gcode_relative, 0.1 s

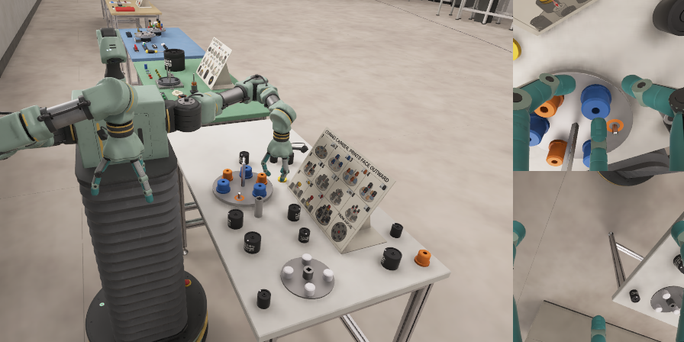R 379 -10 322, 0 0 -100, 0 100 0, 142, tips 0 -82 147, 71 41 147, -71 41 147. L 150 535 124, 0 0 -100, 100 5 0, 52, tips 0 34 147, 29 -17 147, -29 -17 146. Base. Camera 1237 -26 866, -79 34 -52, 37 93 5

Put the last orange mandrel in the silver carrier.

T2 G91 G1 X0.2 Y0.2 Z0.3 A0.0 B0.0 C0.0 S51.8
M100 (base) 12.3 1.3 0.0
